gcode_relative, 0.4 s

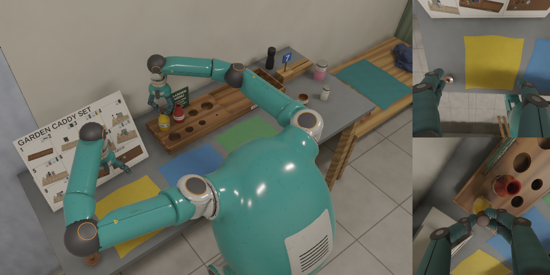R 588 37 958, 0 0 -100, -70 -72 0, 12, tips 0 -14 144, 12 14 145, -12 15 144. L 340 392 1025, 1 0 -100, 0 -100 0, 126, tips 0 75 145, 12 -74 147, -12 -74 147. Base. Camera -460 566 2074, 54 -39 -74, -59 -81 0

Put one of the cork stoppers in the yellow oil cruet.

T1 G91 G1 X0.3 Y0.1 Z10.3 A0.0 B0.0 C0.0 S0.0
